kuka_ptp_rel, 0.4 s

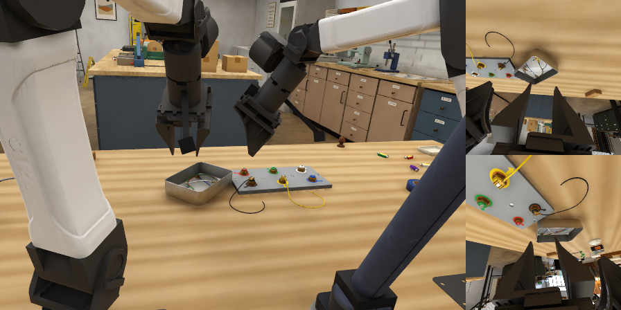R joints 37 25 81 44 75 -25, 417 3 104, 23 49 -84, -91 41 -1, 41. L joints 29 -10 114 47 99 16, 338 164 131, 50 -9 -86, 19 98 0, 42. Camera -230 208 338, 91 -22 -35, -21 -98 6

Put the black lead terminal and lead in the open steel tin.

R: PTP_REL {A1 -7.05, A2 -17.66, A3 20.52, A4 -2.91, A5 4.22, A6 6.74}
R: GRIP(55.7)
L: PTP_REL {A1 7.60, A2 10.08, A3 -3.47, A4 -9.25, A5 -8.88, A6 -17.61}
L: GRIP(28.9)
